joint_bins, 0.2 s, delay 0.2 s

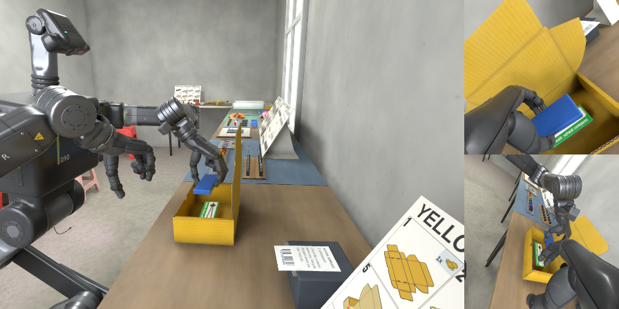R joints 66 71 -35 128 110 -70 -16, 374 -194 193, 6 16 -99, 34 92 17, 60, tips 15 9 125, 24 85 125, 6 84 125, -10 40 66, -22 39 60. L joints 94 21 -78 109 52 -95 79, 503 2 125, 0 -1 -100, -100 6 -1, 42, tips 16 -16 124, 24 -74 125, 6 -73 125, -10 -43 56, -22 -42 51. Torso joints 192. Base. Camera 644 -730 421, -9 96 -28, 100 10 0

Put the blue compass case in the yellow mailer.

128 128 128 128 128 128 127 162 128 128 128 128 128 128 128 128 128 128 128 128 128 128 128 128 127 128 127 128 128 128 73 128 128 128 128 128 128 128 128 128 128 128 128 128 128 128 128 128 128 128
